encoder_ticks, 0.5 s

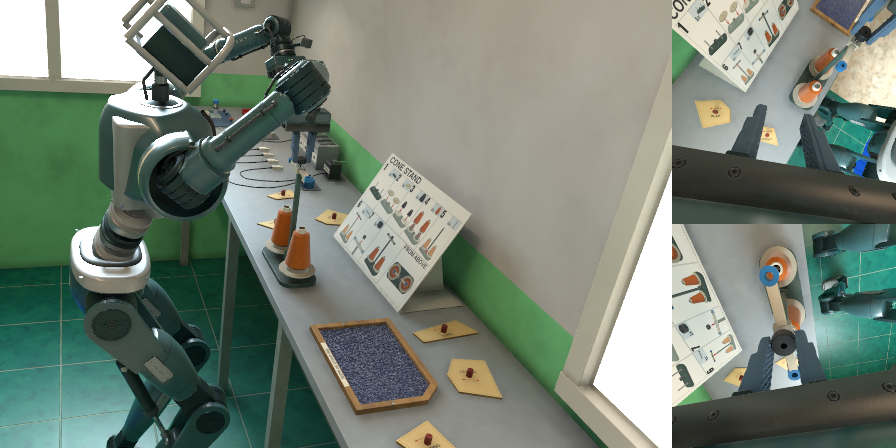R joints 140 19 -112 102 -45 80 -20, 367 -39 316, 0 0 -100, -100 0 0, 25. L joints 116 61 -79 104 -55 86 -17, 419 192 393, 18 -54 -82, -94 -34 2, 38. Torso joints 361. Base. Camera -185 -1490 861, 38 82 -42, 92 -36 13
3637,2268,770,3212,1539,2963,1816,25,3362,2740,1153,3226,1417,3028,1851,38,361,0,0,2048

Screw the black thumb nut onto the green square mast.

3656,2257,734,3225,1555,2928,1934,0,3362,2740,1153,3225,1417,3028,1850,38,361,0,0,2048
